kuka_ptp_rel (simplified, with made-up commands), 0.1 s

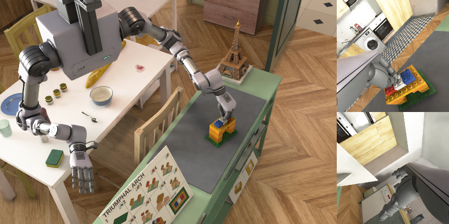R joints -17 17 137 152 53 -161, 457 -289 1103, 54 -45 -71, 79 -1 61, 96, tips 15 -12 123, 26 105 124, 5 106 125, -16 106 122, -40 102 103. L joints -20 46 104 30 -45 22, 409 492 936, 0 -1 -100, -99 -10 0, 0, tips 13 -43 123, 20 -47 124, 5 -46 123, -11 -40 61, -27 -38 55. Torso joints 604. Base. Camera 1311 -481 2356, -57 40 -72, 59 80 -3

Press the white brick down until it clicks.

R: PTP_REL {A1 0.19, A2 -0.35, A3 -0.12, A4 0.00, A5 -0.13, A6 -0.29}
L: PTP_REL {A1 -0.06, A2 1.18, A3 0.78, A4 0.24, A5 0.19, A6 0.87}
L: SET_thumb({thumb_x -0.5, thumb_y 3.1, thumb_z 2.1})
L: SET_index({index_x 0.0, index_y -2.1, index_z 1.0})
L: SET_middle({middle_x 0.0, middle_y -1.5, middle_z 1.0})
L: SET_ring({ring_x 0.0, ring_y -0.5, ring_z -1.6})
